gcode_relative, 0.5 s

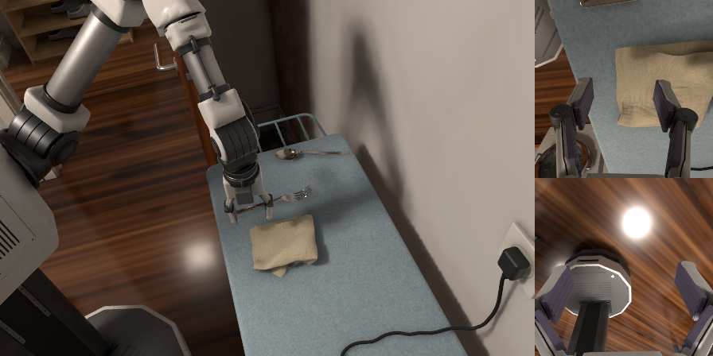R 679 -247 899, 0 0 -100, 0 -100 0, 96. L 440 380 957, -1 0 -100, 81 58 -1, 60. Camera 840 -56 1701, -42 53 -74, 85 51 -11

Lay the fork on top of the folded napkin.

T2 G91 G1 X-6.5 Y18.8 Z0.9 A-0.2 B-0.4 C-19.4 S30.4
